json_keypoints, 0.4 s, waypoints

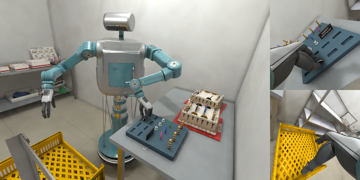R 325 -465 34, 0 0 -100, 100 0 0, 96, tips 15 -12 123, 21 106 124, 4 106 125. L 443 121 20, 0 0 -100, -73 -69 0, 0, tips 15 -34 124, 16 -55 126, 7 -43 74. Base. Camera 1135 -107 506, -90 20 -38, 19 98 5
{"right": {"points": [324.8, -465.2, 154.4, 266.8, -465.3, 34.4, 382.8, -465.3, 34.4], "thumb": [15.0, -12.0, 123.1], "index": [21.2, 105.6, 124.3], "middle": [4.0, 106.3, 125.3]}, "left": {"points": [442.6, 121.1, 139.6, 435.3, 113.8, 19.6, 450.1, 127.8, 19.6], "thumb": [15.3, -34.1, 124.4], "index": [16.2, -55.5, 126.3], "middle": [6.6, -43.5, 73.8]}, "base": [0.0, 0.0, 0.000]}

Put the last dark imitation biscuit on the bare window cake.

{"left": {"points": [442.7, 121.2, 143.3, 435.3, 113.9, 23.4, 450.0, 127.8, 23.3], "thumb": [16.2, -45.6, 120.3], "index": [18.2, -44.0, 121.6], "middle": [6.6, -43.5, 69.8]}}
